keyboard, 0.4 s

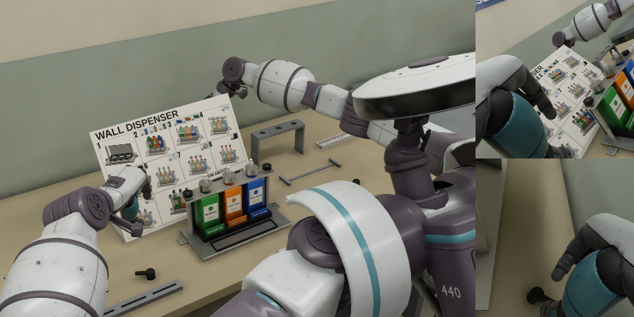R -117 813 1459, 1 100 -2, -99 1 -14, 17, tips 21 31 153, 23 84 155, 8 54 93. L -221 658 885, 10 87 49, -18 50 -85, 27, tips 22 -25 153, 22 -91 155, 8 -54 92. Base. Camera 1671, -1 52 85, 100 2 0

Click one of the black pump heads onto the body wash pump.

R> a3 f26 s6 L> x1
